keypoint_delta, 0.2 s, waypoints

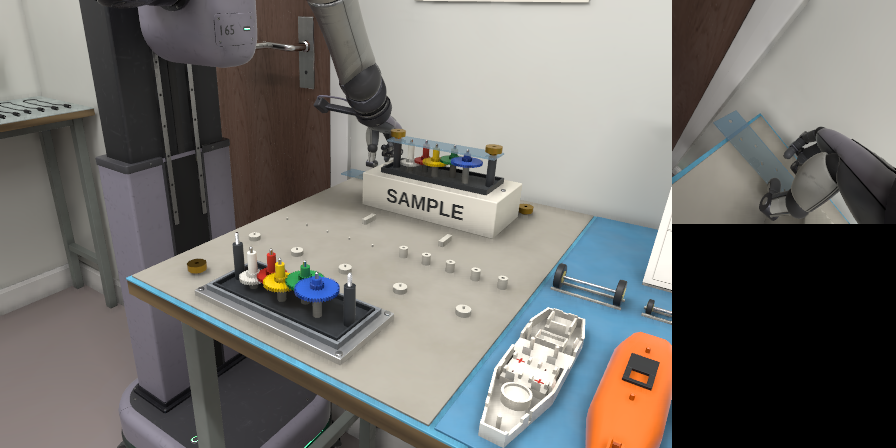R 88 305 982, 0 100 0, 59 0 80, 18, tips 14 18 91, 14 61 92, 5 36 62, -8 34 55. Base. Camera 342, 0 40 92, 100 0 0

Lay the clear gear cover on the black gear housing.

R500501500497499497502499504t499500500i500500500m500500500r500500499 B500500500
